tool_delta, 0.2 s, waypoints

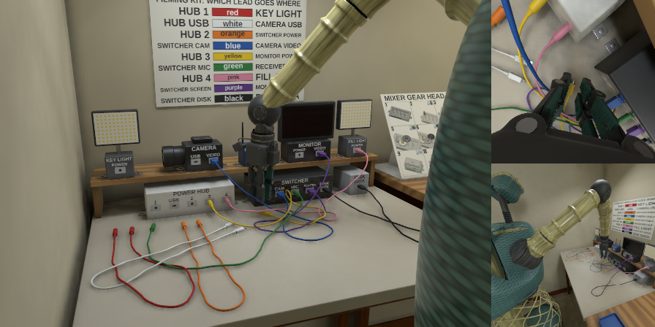R 36 366 1034, -5 100 4, 62 0 79, 20. Base. Camera 431, 0 26 97, 100 1 0

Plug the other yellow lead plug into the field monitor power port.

R490500542500499500500 B500500500
